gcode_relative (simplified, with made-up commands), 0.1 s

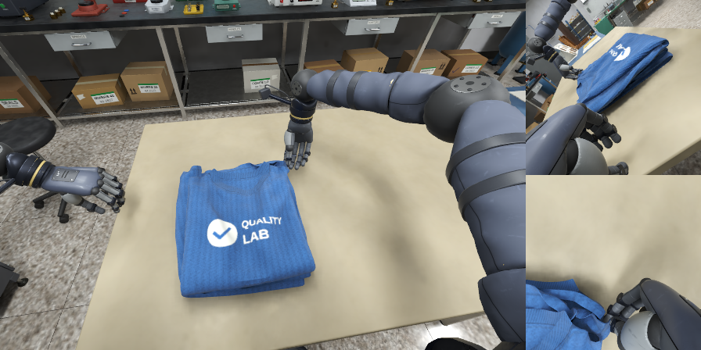R 583 -137 62, -66 27 -71, 65 -26 -71, 0, tips 15 56 116, 22 56 125, 4 54 124, -13 52 122, -28 54 110. L 486 332 65, 0 -17 -98, -1 98 -17, 26, tips 15 -26 124, 21 -67 126, 4 -68 125, -12 -68 121, -28 -70 109. Base. Head -7 49. Camera 128 -9 547, 66 -8 -75, -12 -99 0

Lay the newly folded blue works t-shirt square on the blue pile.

T1 G91 G1 X1.0 Y1.0 Z1.2
